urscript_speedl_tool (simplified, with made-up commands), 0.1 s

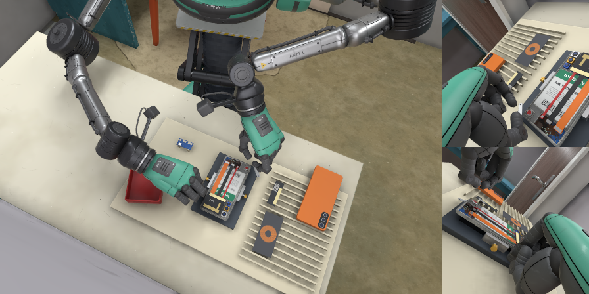R -35 695 224, 46 86 -22, 78 -51 -37, 0, tips 21 44 81, 17 50 125, 6 44 74, -10 40 67, -23 39 60. L 84 668 284, -9 99 -12, -62 4 78, 1, tips 18 -35 105, 19 -58 106, 6 -43 73, -10 -40 65, -21 -39 59. Base. Camera 720, 2 90 44, 100 -2 0

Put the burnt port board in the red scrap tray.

right: speedl(in_tool([0.000, 0.000, 0.000, 0.00, 0.00, 0.00]), a=5)
right: rq_move(255)
right: set_thumb([0.000, 0.000, 0.000])
right: set_index([0.000, 0.000, 0.000])
right: set_middle([0.000, 0.000, 0.000])
right: set_ring([0.000, 0.000, 0.000])
right: set_little([0.000, 0.000, 0.000])
left: speedl(in_tool([0.029, 0.055, 0.009, 0.35, -0.02, -1.26]), a=5)
left: rq_move(249)
left: set_thumb([-0.009, 0.014, 0.019])
left: set_index([-0.008, -0.033, 0.008])
left: set_middle([0.000, 0.000, 0.000])
left: set_ring([0.000, 0.000, 0.000])
left: set_little([0.000, 0.000, 0.000])
set_base([0.000, 0.000, 0.00])
